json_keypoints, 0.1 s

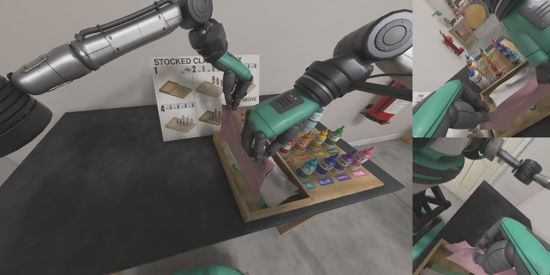R 343 -156 175, 1 1 -100, -9 100 1, 0, tips 15 35 124, 20 49 125, 4 47 125, -13 47 122, -28 49 110. L 515 -145 198, 1 0 -100, -8 100 0, 0, tips 15 -39 126, 23 -52 126, 4 -51 126, -12 -47 122, -28 -49 109. Base. Head -9 31. Camera 183 -14 400, 71 -13 -69, -15 -99 3
{"right": {"points": [342.1, -156.7, 295.1, 344.1, -165.9, 175.1, 342.4, -146.0, 175.2], "thumb": [15.3, 34.5, 124.3], "index": [20.3, 48.9, 125.1], "middle": [3.9, 46.5, 125.3], "ring": [-12.6, 46.6, 121.9], "little": [-27.8, 49.4, 109.6]}, "left": {"points": [514.6, -144.2, 317.8, 514.5, -134.7, 197.8, 516.1, -154.6, 197.9], "thumb": [15.1, -38.9, 126.0], "index": [22.7, -51.9, 126.1], "middle": [4.0, -51.1, 126.1], "ring": [-12.4, -46.8, 121.8], "little": [-27.7, -49.1, 109.2]}, "base": [0.0, 0.0, 0.000], "head": [-0.152, 0.549]}

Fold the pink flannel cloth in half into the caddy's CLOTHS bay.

{"right": {"points": [342.2, -156.4, 295.1, 344.2, -165.6, 175.0, 342.4, -145.6, 175.1], "thumb": [16.4, 52.3, 118.1], "index": [19.7, 39.6, 121.6], "middle": [4.0, 42.6, 123.4], "little": [-27.7, 49.8, 109.6]}, "left": {"points": [514.8, -143.8, 317.7, 514.7, -134.3, 197.7, 516.4, -154.3, 197.8], "thumb": [17.3, -63.1, 117.2], "index": [20.4, -40.0, 121.7], "middle": [4.6, -44.1, 122.5], "ring": [-12.4, -47.4, 121.7], "little": [-28.0, -48.5, 109.3]}}
